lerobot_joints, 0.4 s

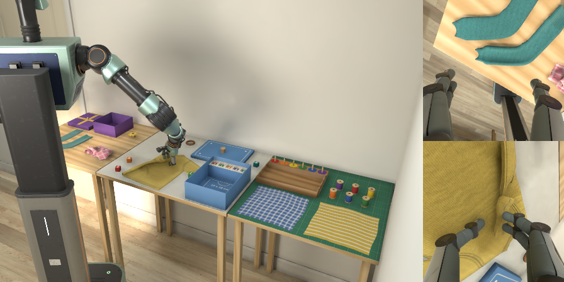R joints -30 46 85 78 -34 -54, 341 -456 831, 44 24 -86, 76 41 50, 29, tips 0 -24 145, 12 23 146, -12 23 147. L joints 24 0 77 0 -101 90, 544 237 946, 0 0 -100, 0 -100 0, 126, tips 0 75 145, 12 -74 147, -12 -74 147. Torso joints 881. Base. Camera -1449 -622 1819, 90 -3 -44, -3 -100 0
{"right_j1.pos": -30.0, "right_j2.pos": 46.4, "right_j3.pos": 85.0, "right_j4.pos": 77.9, "right_j5.pos": -34.1, "right_j6.pos": -53.8, "right_grip.pos": 23, "right_thumb_x.pos": 0.0, "right_thumb_y.pos": -23.7, "right_thumb_z.pos": 145.2, "right_index_x.pos": 11.5, "right_index_y.pos": 22.8, "right_index_z.pos": 146.4, "right_middle_x.pos": -11.5, "right_middle_y.pos": 22.6, "right_middle_z.pos": 146.5, "left_j1.pos": 24.0, "left_j2.pos": 0.0, "left_j3.pos": 77.1, "left_j4.pos": -0.1, "left_j5.pos": -101.1, "left_j6.pos": 90.0, "left_grip.pos": 100, "left_thumb_x.pos": 0.0, "left_thumb_y.pos": 75.1, "left_thumb_z.pos": 145.4, "left_index_x.pos": 11.5, "left_index_y.pos": -74.1, "left_index_z.pos": 146.5, "left_middle_x.pos": -11.5, "left_middle_y.pos": -74.1, "left_middle_z.pos": 146.5, "t1.pos": 881.5, "forward.pos": 0.0, "left.pos": 0.0, "turn_left.pos": 0.0}

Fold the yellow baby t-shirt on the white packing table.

{"right_j1.pos": -30.6, "right_j2.pos": 46.9, "right_j3.pos": 85.2, "right_j4.pos": 78.5, "right_j5.pos": -33.7, "right_j6.pos": -54.0, "right_grip.pos": 24, "right_thumb_x.pos": 0.0, "right_thumb_y.pos": -23.8, "right_thumb_z.pos": 145.0, "right_index_x.pos": 11.5, "right_index_y.pos": 22.9, "right_index_z.pos": 146.3, "right_middle_x.pos": -11.5, "right_middle_y.pos": 22.9, "right_middle_z.pos": 146.4, "left_j1.pos": 24.0, "left_j2.pos": 0.0, "left_j3.pos": 77.1, "left_j4.pos": -0.1, "left_j5.pos": -101.1, "left_j6.pos": 90.0, "left_grip.pos": 100, "left_thumb_x.pos": 0.0, "left_thumb_y.pos": 75.2, "left_thumb_z.pos": 145.4, "left_index_x.pos": 11.5, "left_index_y.pos": -74.1, "left_index_z.pos": 146.5, "left_middle_x.pos": -11.5, "left_middle_y.pos": -74.1, "left_middle_z.pos": 146.5, "t1.pos": 881.5, "forward.pos": 0.0, "left.pos": -0.1, "turn_left.pos": 0.0}
